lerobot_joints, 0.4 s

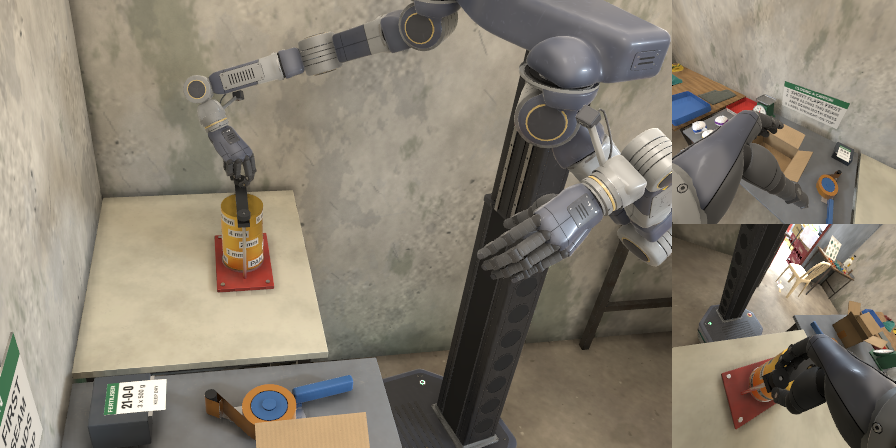R joints 50 62 -80 35 92 -99 -134, 453 -383 212, 0 0 -100, -48 88 0, 22, tips 14 27 124, 25 65 126, 6 64 125, -10 40 63, -21 39 57. L joints -42 -52 126 128 100 -83 32, 278 392 552, 49 -50 -71, -78 -62 -11, 96, tips 15 12 123, 21 -106 124, 4 -106 125, -13 -107 122, -28 -104 102. Torso joints 805. Base. Camera 828 1007 1132, -34 -73 -59, -92 38 7
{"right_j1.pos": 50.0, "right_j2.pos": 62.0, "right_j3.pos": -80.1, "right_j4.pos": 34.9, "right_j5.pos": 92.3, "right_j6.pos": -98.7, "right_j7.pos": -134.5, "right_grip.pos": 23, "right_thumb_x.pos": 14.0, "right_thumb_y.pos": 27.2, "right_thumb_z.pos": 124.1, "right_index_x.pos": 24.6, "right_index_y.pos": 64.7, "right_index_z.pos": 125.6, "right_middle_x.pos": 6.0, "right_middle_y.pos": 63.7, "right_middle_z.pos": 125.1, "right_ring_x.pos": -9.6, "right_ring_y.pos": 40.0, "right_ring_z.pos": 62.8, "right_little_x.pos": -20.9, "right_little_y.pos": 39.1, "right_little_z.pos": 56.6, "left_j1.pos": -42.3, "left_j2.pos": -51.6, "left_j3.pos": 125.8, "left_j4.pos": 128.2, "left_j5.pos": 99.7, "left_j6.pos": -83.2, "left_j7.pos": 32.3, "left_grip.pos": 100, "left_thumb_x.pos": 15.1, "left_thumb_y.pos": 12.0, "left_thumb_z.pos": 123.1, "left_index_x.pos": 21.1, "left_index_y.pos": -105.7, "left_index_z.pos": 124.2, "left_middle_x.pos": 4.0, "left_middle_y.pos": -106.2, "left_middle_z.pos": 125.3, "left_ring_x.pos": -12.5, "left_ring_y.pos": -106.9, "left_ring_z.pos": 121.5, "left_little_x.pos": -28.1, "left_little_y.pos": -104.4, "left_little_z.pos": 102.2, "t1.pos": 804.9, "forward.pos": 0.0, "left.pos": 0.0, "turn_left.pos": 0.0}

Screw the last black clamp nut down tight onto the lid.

{"right_j1.pos": 64.2, "right_j2.pos": 55.7, "right_j3.pos": -76.3, "right_j4.pos": 50.1, "right_j5.pos": 91.0, "right_j6.pos": -86.9, "right_j7.pos": -106.5, "right_grip.pos": 8, "right_thumb_x.pos": 18.3, "right_thumb_y.pos": 55.1, "right_thumb_z.pos": 114.4, "right_index_x.pos": 21.1, "right_index_y.pos": 47.9, "right_index_z.pos": 120.7, "right_middle_x.pos": 5.7, "right_middle_y.pos": 50.5, "right_middle_z.pos": 119.4, "right_ring_x.pos": -9.6, "right_ring_y.pos": 40.1, "right_ring_z.pos": 58.2, "right_little_x.pos": -20.7, "right_little_y.pos": 39.8, "right_little_z.pos": 53.4, "left_j1.pos": -42.3, "left_j2.pos": -51.7, "left_j3.pos": 125.8, "left_j4.pos": 128.2, "left_j5.pos": 99.8, "left_j6.pos": -83.2, "left_j7.pos": 32.3, "left_grip.pos": 100, "left_thumb_x.pos": 15.0, "left_thumb_y.pos": 11.9, "left_thumb_z.pos": 123.1, "left_index_x.pos": 21.1, "left_index_y.pos": -105.6, "left_index_z.pos": 124.2, "left_middle_x.pos": 4.0, "left_middle_y.pos": -106.2, "left_middle_z.pos": 125.3, "left_ring_x.pos": -12.6, "left_ring_y.pos": -106.9, "left_ring_z.pos": 121.5, "left_little_x.pos": -28.2, "left_little_y.pos": -104.3, "left_little_z.pos": 102.2, "t1.pos": 804.8, "forward.pos": 0.0, "left.pos": -0.1, "turn_left.pos": 0.0}
